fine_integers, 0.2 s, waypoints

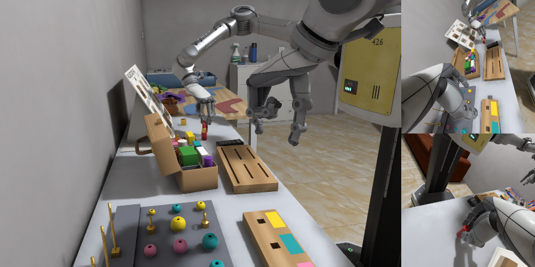R 532 -320 59, 0 0 -100, -50 87 0, 12, tips 16 36 134, 26 64 135, 6 65 135, -11 43 65. L 505 288 203, 0 0 -100, -50 87 0, 38, tips 13 -14 134, 16 -88 136, 7 -47 80, -11 -44 71. Base. Camera 698 730 354, -13 -94 -31, -99 15 -3
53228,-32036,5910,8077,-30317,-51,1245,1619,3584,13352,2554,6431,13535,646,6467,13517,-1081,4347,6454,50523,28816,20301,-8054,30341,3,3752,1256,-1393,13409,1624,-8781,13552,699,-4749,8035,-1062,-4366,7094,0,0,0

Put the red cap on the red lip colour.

53223,-32076,6986,8075,-30310,-56,0,1669,4785,13002,2452,5684,13324,644,5818,13266,-1082,4456,6152,50512,28825,20305,-8053,30336,1,3714,1214,-1340,13407,1627,-8795,13549,700,-4749,8044,-1063,-4365,7102,0,3,-2
